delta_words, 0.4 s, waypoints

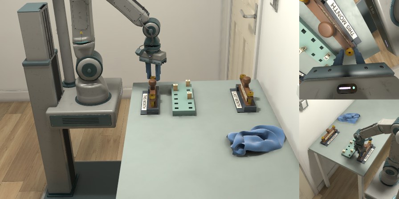R -14 733 1604, 0 100 0, -83 0 55, 34. Camera 1594, -2 47 88, 100 4 0

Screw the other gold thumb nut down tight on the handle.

R right 0 ccw 58
